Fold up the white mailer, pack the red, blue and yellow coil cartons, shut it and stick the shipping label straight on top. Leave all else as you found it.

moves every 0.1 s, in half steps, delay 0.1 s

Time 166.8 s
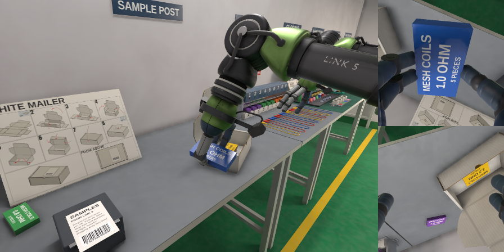C521 R602552443460591506425471440113t500434645i512564647m488565647e674506370 L519552355492591540444529423047t500530645i512466646m488466647e600506290

B487435533
B487435533
B488437532
B488442530
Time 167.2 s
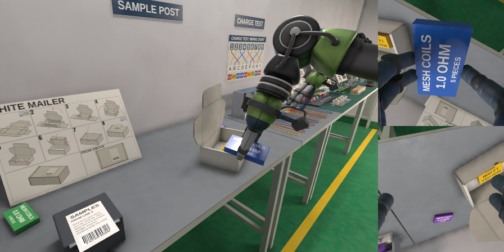C521 R615552456459591502431471433113t500434645i512564647m488565647e693506391 L540552361488591539452529418047t500530645i512466646m488466647e627506304

B489448527
B491457522
B493467517
B495479511
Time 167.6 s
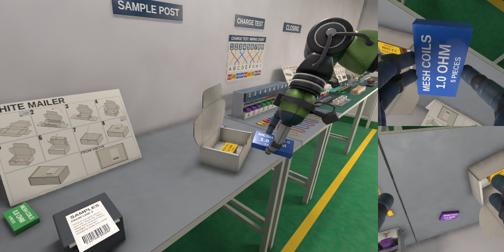C521 R623552467459591499436471429113t500434645i512564647m488565647e703506403 L555552367485591538457529414047t500530645i512466646m488466647e641506314

B498490505
hold
hold
hold
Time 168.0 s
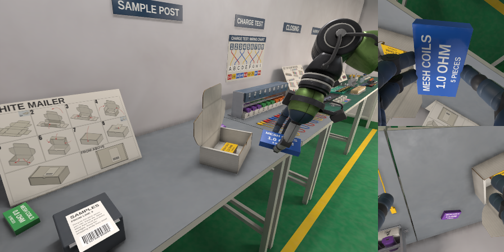C521 R624552469459591499437471428113t500434645i512564647m488565647e706506408 L558552368485591538459529414047t500530645i512466646m488466647e647506317

Lt500488498i500509499m500515497
hold
hold
L502498500
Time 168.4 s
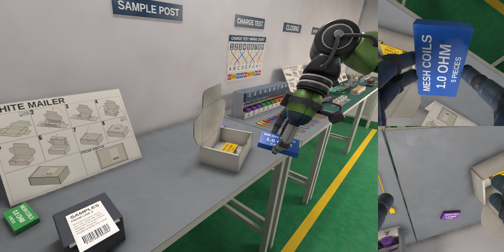C521 R624552469459591499437471428113t500434645i512564647m488565647e706506408 L558552368485591538459529414047t500531645i512466646m488467647e646506317

hold
hold
L478506545501506504500
L461512593503514507500
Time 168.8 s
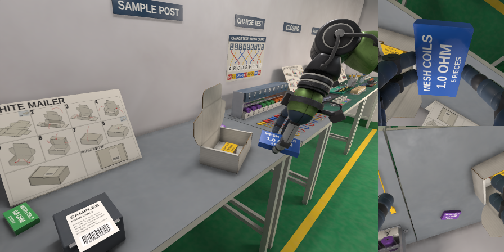C521 R624552469459591499437471428113t500434645i512564647m488565647e706506408 L558552368485591538459529414047t500531645i512466646m488467647e646506317

L452520636503520509500
L455526652501522508500
L462530658501520506500
L468534659499518504500
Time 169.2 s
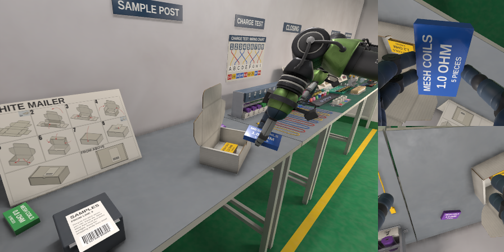C521 R624552469459591499437471428113t500434645i512564647m488565647e706506408 L551555385485590540450528418047t500531645i512466646m488467647e634510322

L470538655498516502500
L470542655496512499500
L469546653492510499500
L471552651489508496500
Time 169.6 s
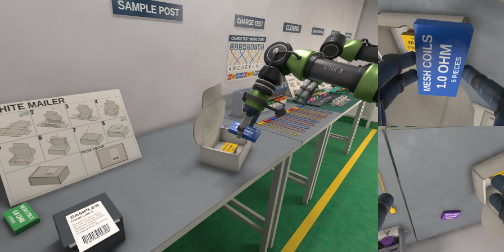C521 R624552469459591499437471428113t500434645i512564647m488565647e706506408 L546561411487591540443526422047t500531645i512466646m488467647e618511336

L478564644481506493500
L489572630475504492500
L498556591479502492500
L503532549
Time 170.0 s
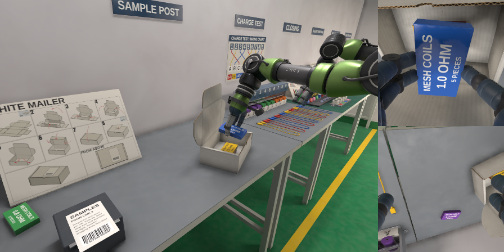C521 R624552469459591499437471428113t500434645i512564647m488565647e706506408 L542572434492594532441521422047t500531645i512466646m488467647e604506359

hold
hold
hold
L501498496
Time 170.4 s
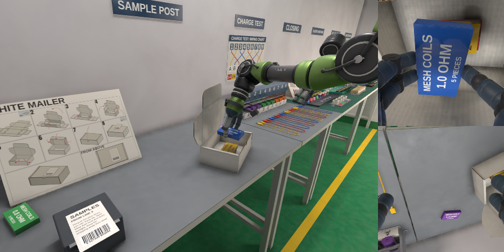C521 R624552469459591499437471428113t500434645i512564647m488565647e706506408 L542576441494596526441518421047t500531645i512466646m488467647e600503367

hold
hold
L498498498
hold
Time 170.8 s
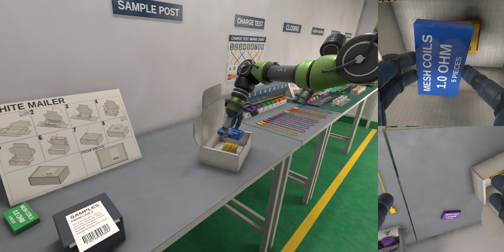C521 R624552469459591499437471428113t500434645i512564647m488565647e706506408 L542576441494596526441518422047t500531645i512466646m488467647e600503367

hold
hold
hold
hold
